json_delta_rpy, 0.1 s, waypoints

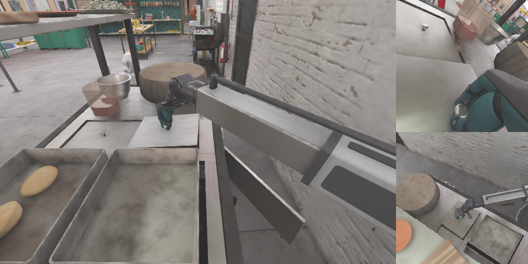R 710 591 1030, -1 0 -100, 79 62 -1, 12, tips 17 35 122, 21 64 123, 4 59 123, -12 72 120, -28 75 107. Camera 65 493 1443, 82 -5 -57, -6 -100 -1

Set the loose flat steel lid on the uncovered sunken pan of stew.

{"arm": {"position": {"x": 0.7, "y": -0.6, "z": -14.4}, "rotation": {"roll": 3.6, "pitch": -0.1, "yaw": 1.6}, "grip": 0.00, "thumb": {"thumb_x": -0.4, "thumb_y": 11.8, "thumb_z": -4.1}, "index": {"index_x": -0.3, "index_y": -2.7, "index_z": -0.7}, "middle": {"middle_x": 0.7, "middle_y": -9.1, "middle_z": -4.0}, "ring": {"ring_x": 0.0, "ring_y": -0.1, "ring_z": 0.0}}}
